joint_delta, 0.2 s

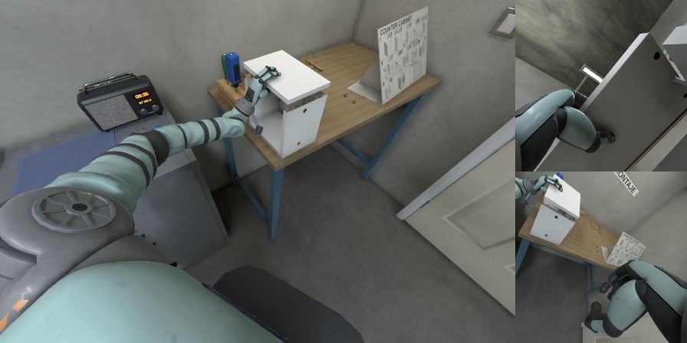R joints 140 87 -115 116 125 -63 44, 442 -221 382, 0 0 -100, 91 42 0, 9, tips 14 24 90, 15 55 91, 5 37 62. L joints 48 50 -57 59 41 77 -14, 646 287 243, 89 -43 13, 15 1 -99, 10, tips 12 -28 104, 18 -50 105, 3 -50 105. Torso joints 320. Base. Head 29 50. Camera 89 38 562, 52 31 -80, 48 -88 -3

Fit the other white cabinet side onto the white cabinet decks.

R500501500501500500500499t500500500m500500500 L501497500495497504500490t505469485i498522489m501511495 B500500500 E501500
